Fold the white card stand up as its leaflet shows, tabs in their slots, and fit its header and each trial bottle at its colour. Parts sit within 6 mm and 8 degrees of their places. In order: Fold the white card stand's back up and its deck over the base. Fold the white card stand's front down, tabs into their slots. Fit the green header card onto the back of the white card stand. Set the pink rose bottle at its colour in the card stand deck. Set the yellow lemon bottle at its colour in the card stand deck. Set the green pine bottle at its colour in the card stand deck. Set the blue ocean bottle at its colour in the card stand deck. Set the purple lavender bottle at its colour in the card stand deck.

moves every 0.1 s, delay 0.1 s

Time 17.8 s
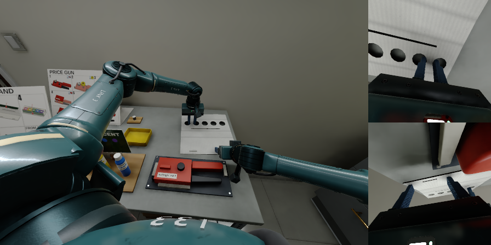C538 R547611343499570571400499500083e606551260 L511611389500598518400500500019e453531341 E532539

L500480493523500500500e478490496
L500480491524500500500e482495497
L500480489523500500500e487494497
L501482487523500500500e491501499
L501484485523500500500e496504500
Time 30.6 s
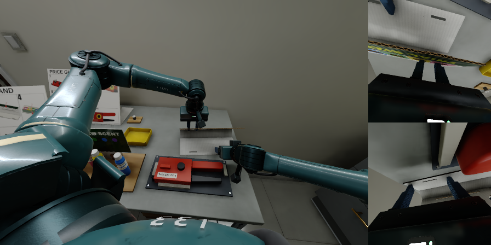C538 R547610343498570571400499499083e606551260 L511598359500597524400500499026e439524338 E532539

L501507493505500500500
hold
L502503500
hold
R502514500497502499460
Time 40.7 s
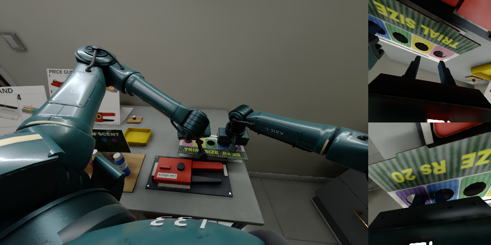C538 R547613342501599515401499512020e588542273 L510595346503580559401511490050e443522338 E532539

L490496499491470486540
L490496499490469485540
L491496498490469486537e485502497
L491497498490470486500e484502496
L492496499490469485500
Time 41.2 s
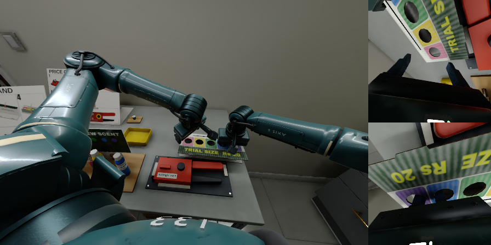C538 R547612342501599516401499512020e589541273 L505592345496590544428528436095e436524337 E532539

L491496499490469485500
L492496498490469486500
L493497498491471487500
L495503499493479490500
L497511499496487494500
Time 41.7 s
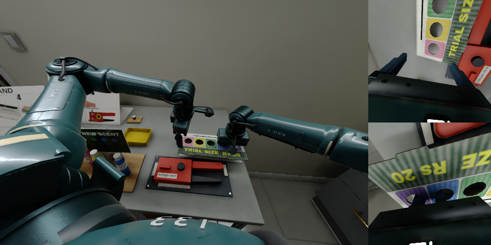C538 R547612342501599516401499512020e589541273 L500590344501596527480526405110e426528334 E532539

L499516498498494497500
L500519497
L500519499504500500500e504505502
L501519503508500499500e504504502
L502518509511500499500
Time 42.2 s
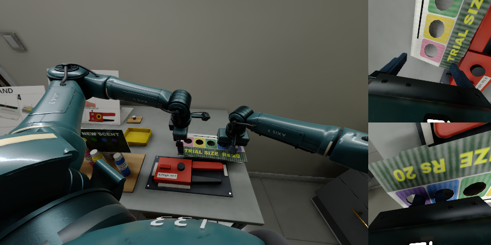C538 R547613342501599517401499512020e589542273 L500598343503596527489528404109e424532334 E532539

L502516514510500499500
L501509509500500500500
L500501502489500502500
L500496500483500503500
L501493503482500502500
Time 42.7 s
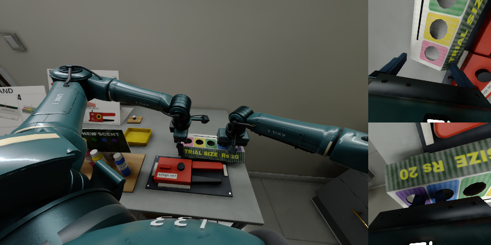C538 R547613342501599517401499512020e589541273 L500602345503596526489526404110e425533334 E532539

L502493508481500502500
L502494511481500502500
L502496508488501501500
L501498504
L501499501500500500500
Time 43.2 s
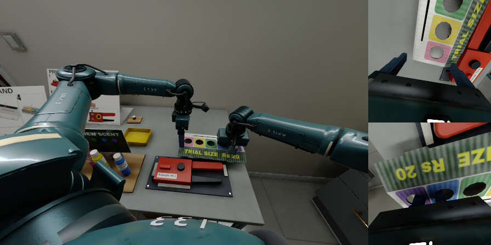C538 R547613341501599517401499512020e589541272 L500599348500600494488494401110e428532335 E532539

hold
L501501500500500500500
L501505500496500501500
L500509500492500501500
L500510499491500501500
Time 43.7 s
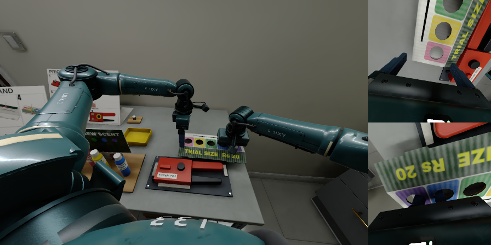C538 R547613342501599517401499512020e589541273 L500600348499600491489491401110e428533336 E532539

L500510497492501501500
L500508494
L500507493501500500500
L500510495508500499500e495498498
L500514499512500499500
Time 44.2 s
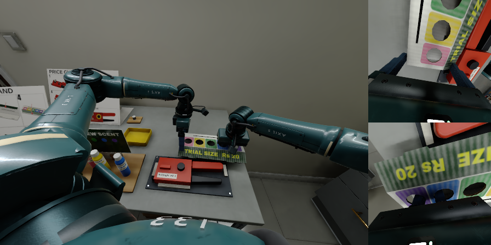C538 R547613342501599517401499512020e589541273 L500604346498599485488485402110e430535336 E532539

L500517500511500499500
L500519501509500499490
L499515502505500499490
L499511502502500500490
L499509501
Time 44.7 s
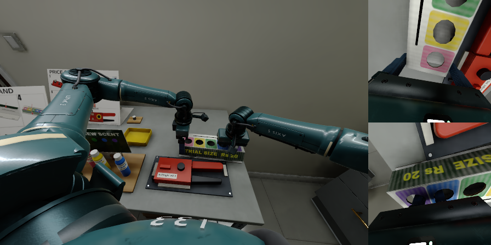C538 R547613342501599517401499512020e589541273 L501608347501600500488501401102e428535336 E532539

R500515492498499500512 L499509501
L499509501
R500516493 L499509500500500500497
L499507499
L499507498
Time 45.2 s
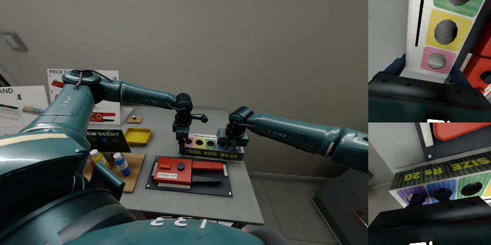C538 R547613341501598517401499511030e590541273 L501610347501600501488502401100e429536336 E532539

hold
L499507498499500501490
L499508498499500501490
R502514494 L499508497498500501490
R502506498 L499509498498500501490
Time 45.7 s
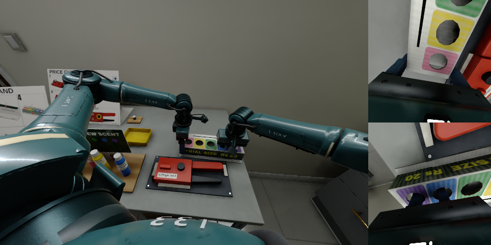C538 R547613341501598518401499511030e590541273 L501611348501600502488502401092e429536336 E532539

R502496500 L499509498
R502484500
R500471499 L499509497
R499467496 L499509497497500501504
R499470494499501500500
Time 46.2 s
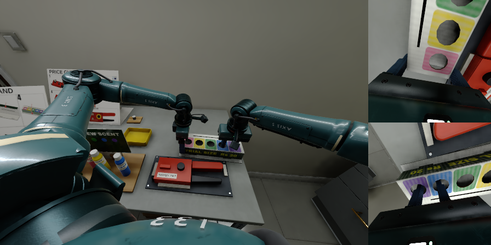C538 R547605340501599515401500511032e590538272 L501611348501600503488503401092e428536336 E532539

R499482490493501501500
R498494486488500502500
R498506488489500501500
R499513492493500501500
R499517496
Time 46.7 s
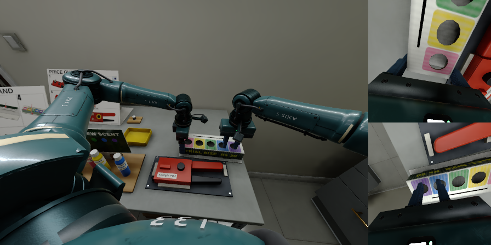C538 R546599335500600502401500512032e590534272 L501611348501600502488502401092e428536336 E532539

R500516499
R500512501
R501512501
hold
hold
L499507498497500501518
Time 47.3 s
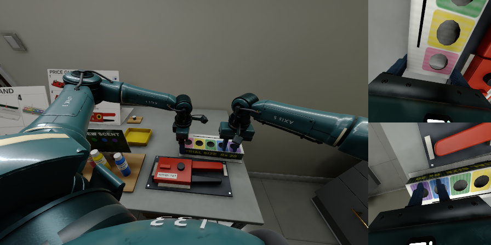C538 R546602334500600501401500511032e590536273 L501611348501600503488503401092e429536336 E532539

hold
hold
hold
hold
hold
R500502501 L500492501
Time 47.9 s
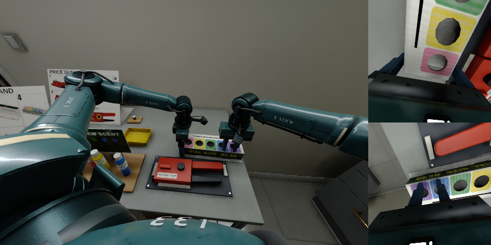C538 R546602334500600501401500511032e590536273 L500613347500600500488500401110e429537336 E532539

R500485501 L500476501
R501467501 L500463500
R501455500500501500500 L499458499500501500500
R502452500500502500508 L493459501501506501500e493484495
R503452501500504500500 L484462503503514503500e487484492
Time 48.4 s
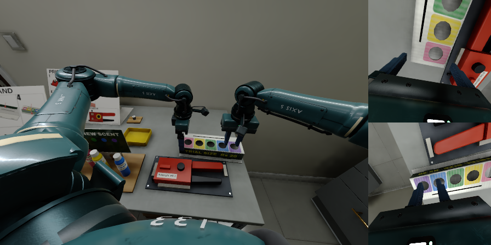C538 R546590334500600500401500512032e590531272 L500599347500600500487500401110e426532335 E532539

R503458502500511500500 L477465504504521503500
R503468503500521500500 L474467505505525504500
R503476505500528500500 L476471509506528504460
R503481505500532500500 L481476512506528504460
R503482506500535500500e491486500 L485480515505528505460
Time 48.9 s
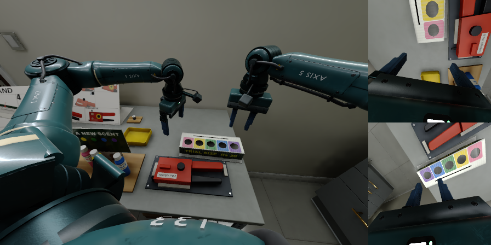C538 R548570335500600500408500539040e588520270 L489581350497600509452506413107e417527329 E532539

R503482505500535500500 L488483517505528505462
R503482505500535500500 L490484518506528504500
R503483505500535500500 L491485518506528504500
R502483506500535500500 L491485518506529504500
R502483505500534500500 L492486518505528504500e492497494
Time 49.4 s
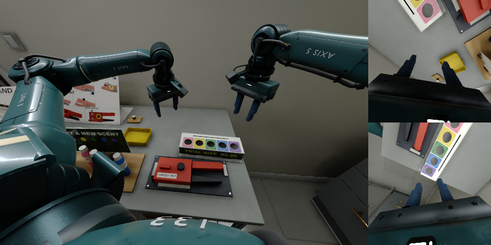C538 R549560338500600500449500586040e583514270 L483571358497598521414508449062e413527326 E532539

R503482505500535500500 L492485518506528504500
R503482505500535500500 L492485518506528504500
R503483506500535500500 L492485518506528504500
R503482506500535500500 L492485518506529505500
R503482505500535500500 L494488513505522504500
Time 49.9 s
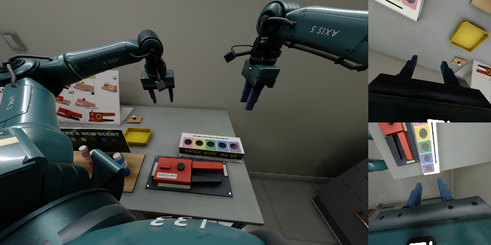C538 R550552340500600500504500600040e577510271 L479564367502595530400504493060e408527323 E532539

R502482505501535500500 L497494506502511502500
R502486504500528499500
R501494502500513500500
R500499501500503500500
L501500500
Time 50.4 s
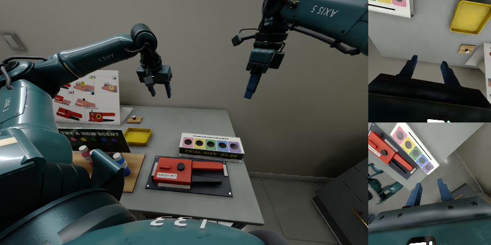C538 R552544343500600500557500582040e570508272 L476560371506594533402500519060e407527322 E532539

hold
R500500500500500500500 B499501502
B497504507
B493509514
B490515522
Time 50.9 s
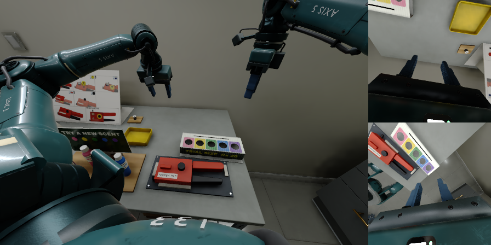C538 R552544343500600500558500582040e570508272 L477560371506594533402500519060e407527322 E532539

R498500500 B486520529
B484524535
B481527541
B478530546
B476532550
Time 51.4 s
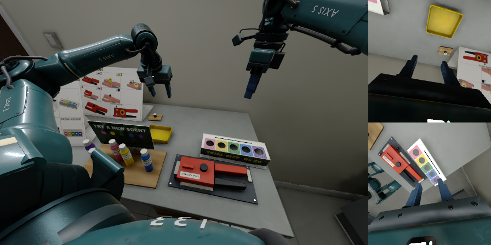C538 R552544343500600500558500582040e570508272 L477560371506594533402500519060e407527322 E532539

B475535554
B474536556
B473537556
B473537556
B474536555
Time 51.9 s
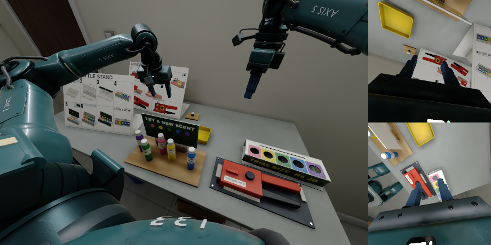C538 R552544343500600500557500582040e570508272 L477560371506594533402500519060e407527322 E532539

B475534554
B476532550
B478529545
B481526540
B484523535
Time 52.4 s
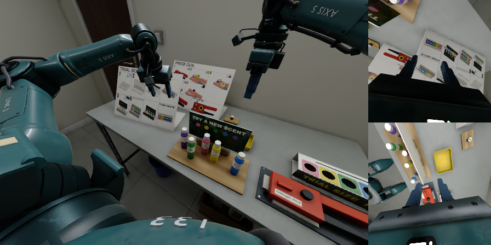C538 R552544343500600500557500582040e570508272 L477560371506594533402500519060e407527322 E532539

B487519529
B491514522
B494509514
L501500500 B497505506
hold
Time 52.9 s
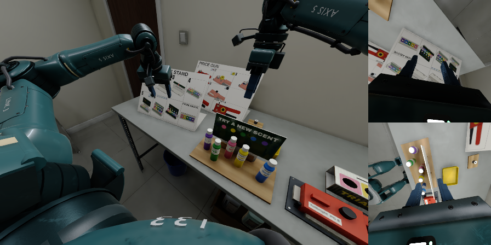C538 R552544343500600500557500582040e570508272 L477560371506594533402500519060e408527322 E532539

hold
hold
hold
hold
E495500
E475500
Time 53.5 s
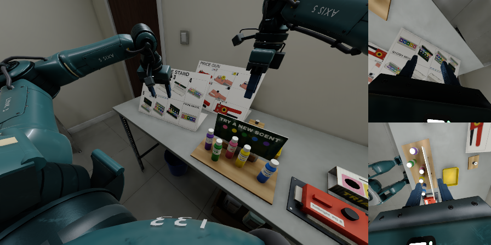C538 R552544343500600500558500582040e570508272 L477560371506594533402500519060e407527322 E532539

E443500
E408500
E382500
E370500
E376500
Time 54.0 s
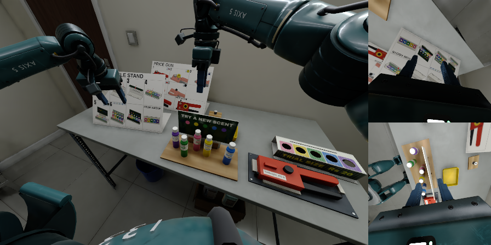C538 R505544353500600500522500597040e549508294 L425560351493594533402500480060e379527279 E510539

E398500
E433499
hold
hold
hold
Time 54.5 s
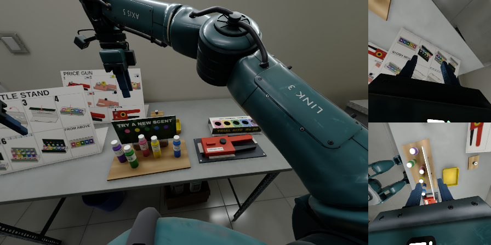C538 R453544343500600500480500598040e518508308 L381560308480594527419500441060e369527224 E486538

hold
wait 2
R508521501500500500490
R516543500500501500482
R520553501
R517550500500501500500
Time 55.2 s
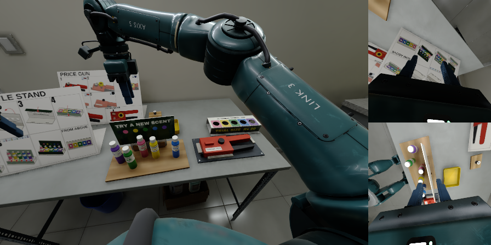C538 R455553342500600500479500598029e524510313 L380560306480594527420500440060e369528222 E485538

R510544499
R505539499
R502536500
R501533500
R500520500
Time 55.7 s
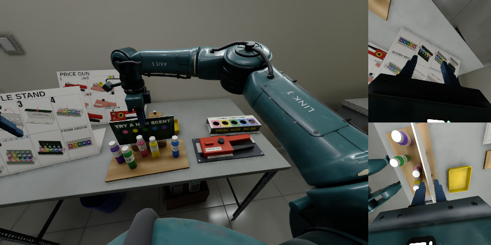C538 R460576342500600500480500598022e532519320 L380560306480594527420500440060e369528222 E485538

hold
hold
R500499500500500500478
hold
R500500500
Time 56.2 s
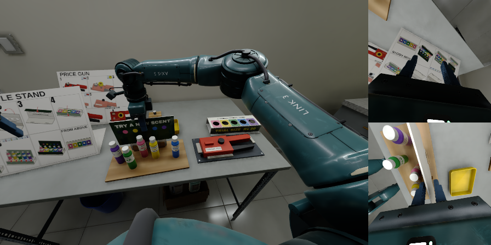C538 R460581342500600500480500598017e533521321 L380560306480594527420500440060e369528222 E485538

hold
hold
hold
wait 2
R500488500
R500476500
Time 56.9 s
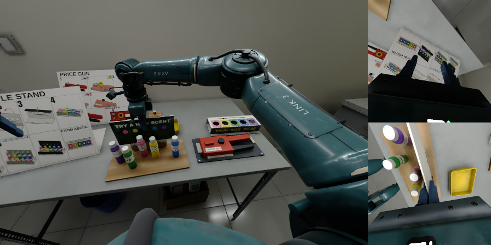C538 R460581342500600500480500598002e533521321 L380560306480594527420500440060e369527222 E485538

R499469500
R501470500
R507469502501501500500
R516472504503502500500
R530482508504502500500e530483501
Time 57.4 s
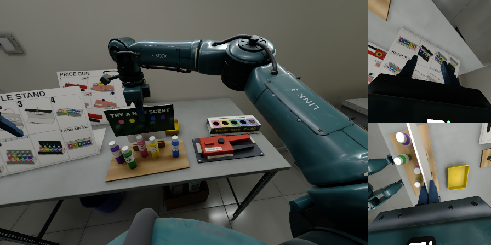C538 R461566343500600501480499598002e533515319 L380560306480594527420500440060e369528222 E485538

R543492511504502500500
R549498512504502500500
R550499512504502500500
R549499512504502500500
R550499512504503500500
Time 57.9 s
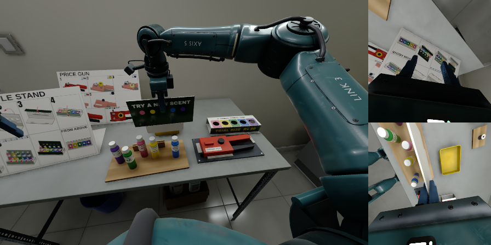C538 R482561348499600509484491598002e555509321 L380560306480594527420500440060e369528221 E485538

R550499512504503500500
R549498512504502500500
R549498512504502500500e541501488
R549498512504502500500
R549498512504502500500
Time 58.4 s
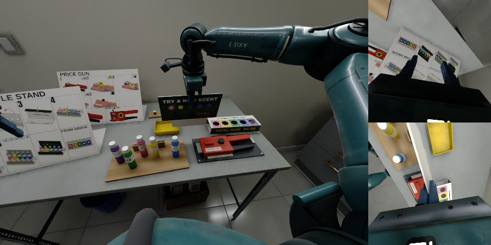C538 R508560356499599517488483598002e579510317 L380560306480594527420500440060e369528222 E485538

R549499512504502500500
R550499512504503500500
R550499512504503500500
R549498512504502500500e531509481
R549498512504502500500e529509480
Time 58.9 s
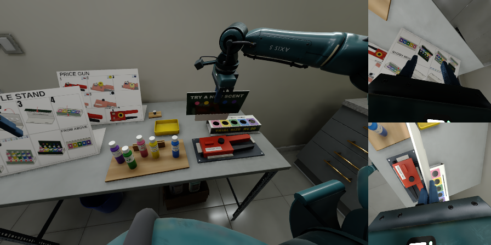C538 R534559363499597525493475597002e599515309 L380560306480594527420500440060e369527222 E485538

R548498512505502500500e527511480
R548500512505502500500e524513481
R543503512504501501500
R535508511503500500500
R525516510502499500500
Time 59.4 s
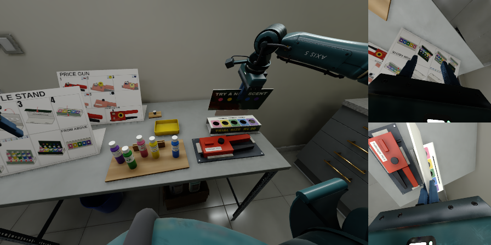C538 R559559370498595532496468595002e612521299 L380560306480594527420500440060e369528222 E485538

R514521508501498500500
R506515505
R502505502
hold
hold
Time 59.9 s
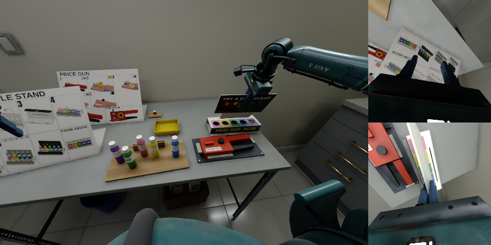C538 R567566373498594534494466594002e616525297 L380560306480594527420500440060e369527222 E485538

hold
hold
hold
R499500500500499500500 L501499500
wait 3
R500504508500499500500
R501507516500498500500
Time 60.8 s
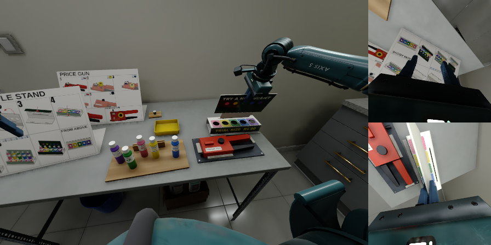C538 R566566373498594534493466594002e616525297 L380560306480594527420500440060e369527222 E485538

R501509518500498500500
R501508516501498500500
R500508511
R500507505
R500507501
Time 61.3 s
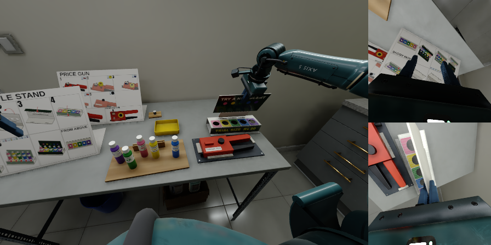C538 R567570381496594534490465593002e612525301 L380560306480594527420500440060e369527222 E485538

R500505499
R500503498
R501501497
R501500498499500500500
R500500499497500500500
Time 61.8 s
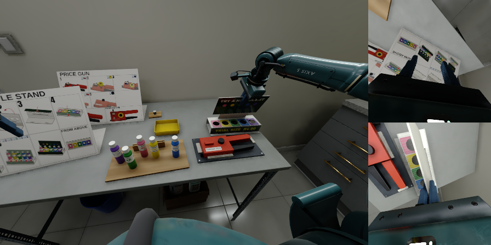C538 R567572381496594535490465593002e613526300 L380560306480594527420500440060e369527222 E485538

R500501504494500499500
R500502508491500499500
R500502507
hold
hold
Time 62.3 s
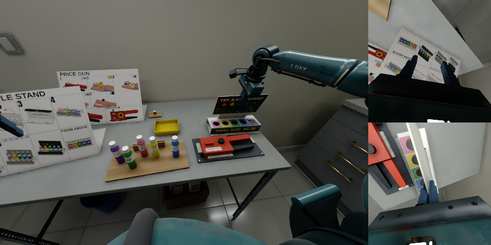C538 R566572383497596526490473596002e608525305 L380560306480594527420500440060e369527222 E485538

hold
R500501509491500499500
R499502517483501498500
R498505520482501498500
R498508517485500498500
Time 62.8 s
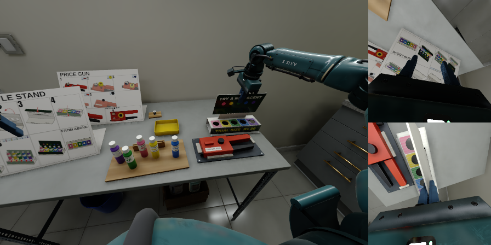C538 R566573387498599515490485598002e600524311 L380559306479594527420500440060e369527222 E485538

R499513510491500499500
R499518504
R501517501
R501513500e501501501
hold
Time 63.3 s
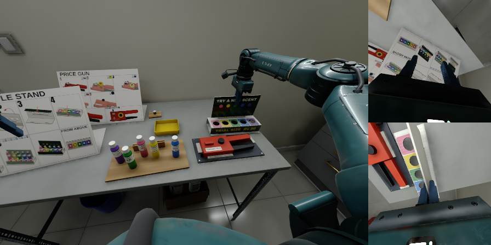C538 R565580392500600500490500599002e587527319 L380560306479594527420500440060e369527222 E485538

R499502500
hold
hold
R500502500
R500503500
R500504500
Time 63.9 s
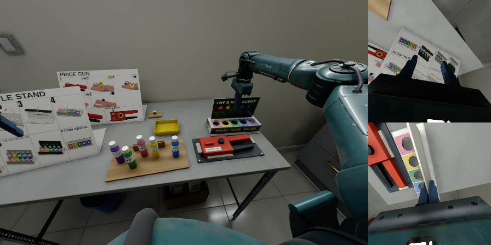C538 R565582392500600500490499599002e588527319 L380560306480594527420500440060e369527222 E485538

hold
hold
R500504500499500500520
hold
L500500500
hold
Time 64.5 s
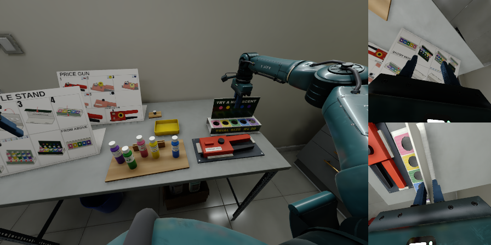C538 R565583391500600500490500599016e587527319 L380560306480594527420500440060e369527222 E485538

hold
hold
R500491501
R500475500
R498463499501498500522
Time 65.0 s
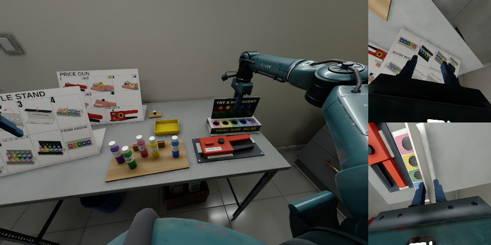C538 R565580392500600500490500599022e587527319 L380560306479594527420500440060e369527222 E485538

R495461497501496500500
R485466493502491499500
R472474487503482499500
R461481481504475498500
R457489478504473498500
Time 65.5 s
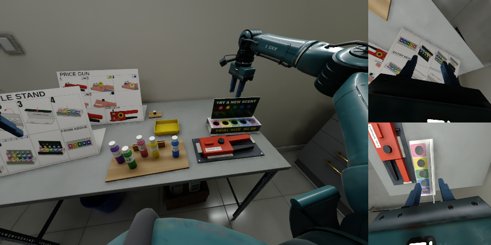C538 R557563387501600504471496596044e587519317 L380560306480594527420500440060e369527222 E485538

R454495477505472499500
R453499477505472499500
R453500476505472499500e496493500
R452500476504472499500
R451500476504472499500
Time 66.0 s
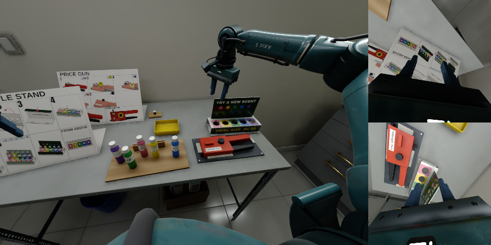C538 R536561376500599513431491572044e589515315 L380560306480594527420500440060e369527222 E485538

R452501477505472498500
R453502477505472499500
R453502476505472499500
R453504476505472499500e480495506
R452505476505472498500
